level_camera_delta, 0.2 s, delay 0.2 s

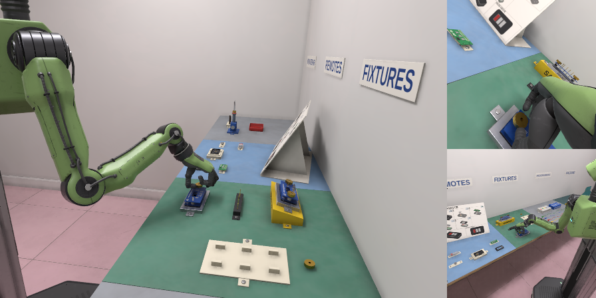R -58 446 912, 0 100 -1, 98 0 18, 18, tips 14 23 107, 17 69 107, 6 43 74, -10 40 66. Base. Camera 475, 1 31 95, 100 -4 0

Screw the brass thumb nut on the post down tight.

R480500508500492500498t504502499i500501500m500500500r500500500 B500500501
